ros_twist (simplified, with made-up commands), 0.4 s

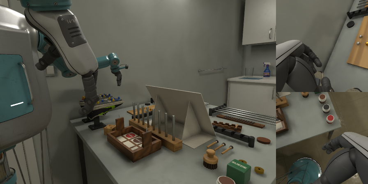R 413 -7 378, -72 23 -65, 69 19 -69, 96, tips 15 -12 123, 21 106 124, 4 106 125. L 59 775 250, 0 1 -100, 42 -91 -1, 17, tips 17 -25 106, 17 -69 108, 6 -44 74. Base. Camera 665 -219 416, -41 89 -18, 91 41 -4

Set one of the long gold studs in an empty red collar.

right_twist: {linear: {x: 0.000, y: 0.000, z: 0.000}, angular: {x: 0.00, y: 0.00, z: 0.00}}
right_gripper: {position: 0.096}
right_thumb: {thumb_x: 0.000, thumb_y: 0.000, thumb_z: 0.000}
right_index: {index_x: 0.000, index_y: 0.000, index_z: 0.000}
right_middle: {middle_x: 0.000, middle_y: 0.000, middle_z: 0.000}
left_twist: {linear: {x: 0.000, y: 0.000, z: 0.000}, angular: {x: 0.00, y: 0.00, z: 0.00}}
left_gripper: {position: 0.016}
left_thumb: {thumb_x: 0.000, thumb_y: 0.000, thumb_z: 0.000}
left_index: {index_x: 0.000, index_y: 0.000, index_z: 0.000}
left_middle: {middle_x: 0.000, middle_y: 0.000, middle_z: 0.000}
cmd_vel: {linear: {x: -0.017, y: 0.264}, angular: {z: -0.177}}
